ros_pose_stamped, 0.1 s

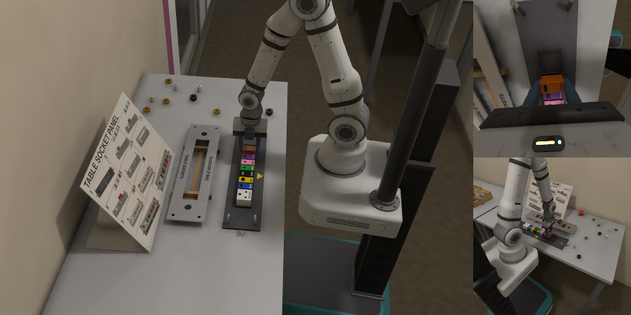R 364 -33 54, 0 0 -100, -99 -11 0, 44. Base. Camera 179 1176 1145, 14 -72 -68, -98 -20 1
pose: {position: {x: 0.3637, y: -0.0330, z: 0.0541}, orientation: {x: 0.744, y: -0.668, z: 0.001, w: 0.001}}
gripper: {position: 0.0435}
base: {forward: 0.0000, left: 0.0000, turn_left: 0.000}

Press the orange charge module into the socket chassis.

pose: {position: {x: 0.3640, y: -0.0330, z: 0.0423}, orientation: {x: 0.744, y: -0.668, z: 0.001, w: 0.000}}
gripper: {position: 0.0336}
base: {forward: 0.0002, left: 0.0000, turn_left: 0.000}
